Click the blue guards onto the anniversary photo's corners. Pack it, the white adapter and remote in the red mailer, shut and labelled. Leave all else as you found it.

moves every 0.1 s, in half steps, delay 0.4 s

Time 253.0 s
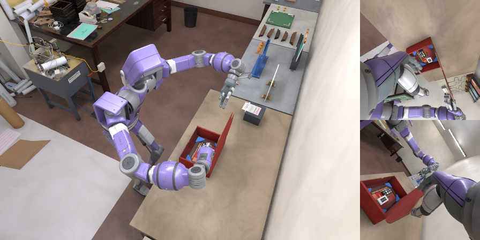C550 R539750393539584538496460592061t515509625i524585626m506585625r490540566e456735375 L569743472463507407533408480062t515492625i524415626m507415625r490460566e536735559

hold
L502500502500500500500
hold
L500500500
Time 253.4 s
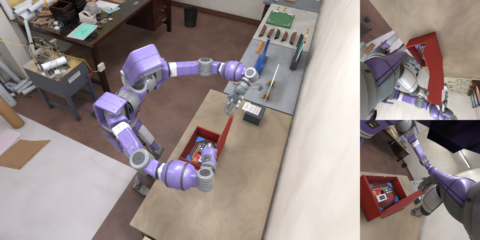C550 R540750392539583539491461592061t515509625i524585626m506585625r490540566e461733378 L575747465463507407548416475062t515492625i524415626m507415625r490460566e541733540

hold
hold
hold
R498500500 L492502479500500498500
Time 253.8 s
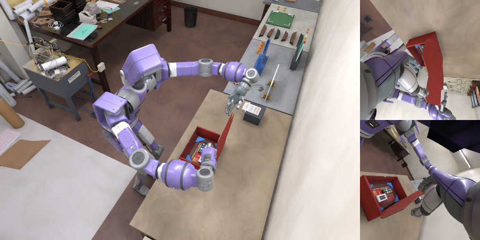C550 R540750393539583539491461592061t515509625i524585626m506585625r490540566e461733378 L575747465463507407548416475062t515492625i524415626m507415625r490460566e541733540

R496500499 L483504458499500496500
L477504449497500494500
L480504453497500492500
L487504470496500490500
L494502487496500489500
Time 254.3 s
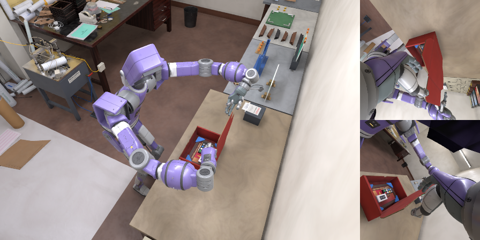C550 R539750393539583539491462592061t515509625i524585626m506585625r490540566e461733377 L574747462463507407547415475062t515492625i524415626m507415625r490460566e541734539

L497502496494500489500
L500500498494500489500
L500502498496500489500
L500502498496500487500
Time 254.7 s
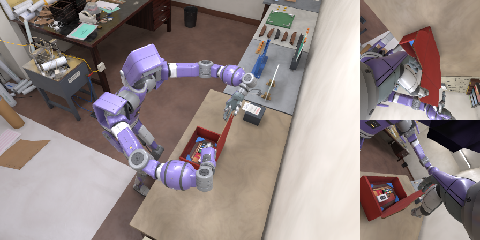C550 R539750392539583539491461592061t515509625i524585626m506585625r490540566e461733377 L571748454463507407542412477062t515492625i524415626m507415625r490460566e541735539

L498504500496502487500
L496502501494502487500
L494502503493502483500e495498527
L490502504493500481500
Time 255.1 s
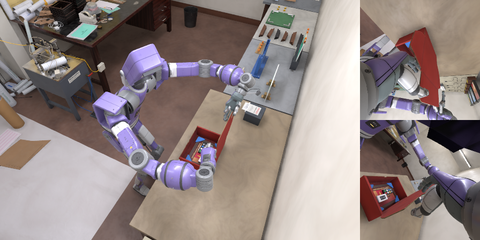C550 R539750392539583539491461592061t515509625i524585626m506585625r490540566e461733377 L570748454464507407533408480062t515492625i524415626m507415625r490460566e541736542

L489502506492500479500
L487502506490502477500
L487502504490502477500
R500500500 L489504504490502477500t499497500i500501500m500501500
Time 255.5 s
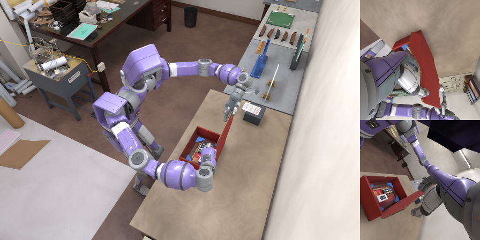C550 R539750392539583539491461592061t515509625i524585626m506585625r490540566e461733377 L569748454463507407524404484062t515492625i524415626m507415625r490460566e540736547

L489504504492502477500t498492500i500504500m500504500r500499498
L489506504492502477500t498487499i501506500m500506499r500500497
L490506504490502475500t498487499r500500497
L490506504490502475500t497491499i501504500m500501499r500500497
